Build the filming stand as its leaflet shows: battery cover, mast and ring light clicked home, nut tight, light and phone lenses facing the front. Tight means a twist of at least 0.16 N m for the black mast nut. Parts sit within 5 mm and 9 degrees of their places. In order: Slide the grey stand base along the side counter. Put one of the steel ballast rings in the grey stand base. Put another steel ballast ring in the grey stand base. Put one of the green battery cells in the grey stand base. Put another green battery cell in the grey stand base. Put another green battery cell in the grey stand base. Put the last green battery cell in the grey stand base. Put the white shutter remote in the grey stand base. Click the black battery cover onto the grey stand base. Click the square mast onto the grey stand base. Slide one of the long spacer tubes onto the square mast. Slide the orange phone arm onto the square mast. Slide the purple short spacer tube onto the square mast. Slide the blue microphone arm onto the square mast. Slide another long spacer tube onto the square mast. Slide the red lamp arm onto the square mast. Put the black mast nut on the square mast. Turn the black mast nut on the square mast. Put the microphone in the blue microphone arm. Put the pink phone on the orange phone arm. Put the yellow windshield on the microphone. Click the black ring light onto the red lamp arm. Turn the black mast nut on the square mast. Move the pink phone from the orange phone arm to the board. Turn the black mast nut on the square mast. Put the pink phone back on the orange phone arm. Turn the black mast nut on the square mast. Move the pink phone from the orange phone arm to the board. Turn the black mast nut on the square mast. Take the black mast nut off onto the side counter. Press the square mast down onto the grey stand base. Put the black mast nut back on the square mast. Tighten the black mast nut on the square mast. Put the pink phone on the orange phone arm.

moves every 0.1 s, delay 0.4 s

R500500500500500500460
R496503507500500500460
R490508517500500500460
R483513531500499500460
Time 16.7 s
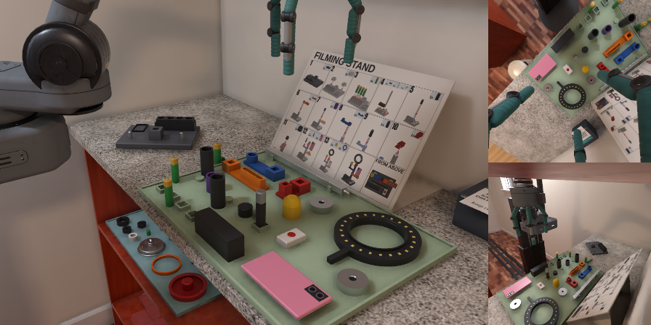C525 R522540428500600501443499582128e464469420

R478516541500498500460
R474518547500498500460
R473520549500497500468
R472520550500496500500
R472520550500496500500
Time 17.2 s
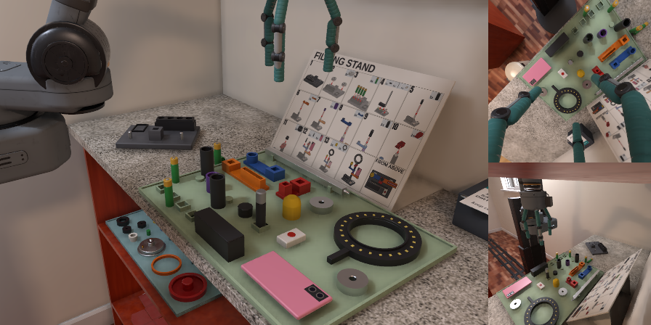C525 R515545439500600501442499581097e459467425

R472519550501496500500
R472519551501496501500
R472519550501496501500
R472519550500496500500
R471518550501495500500
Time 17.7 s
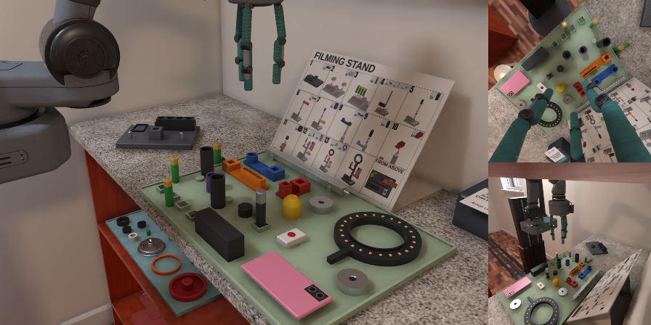C525 R500556466500600500437500577065e452465437

R471518551501495500500
R472518550501495500500
R473518551501495500500
R473518551501495500500
R472518550501495500500
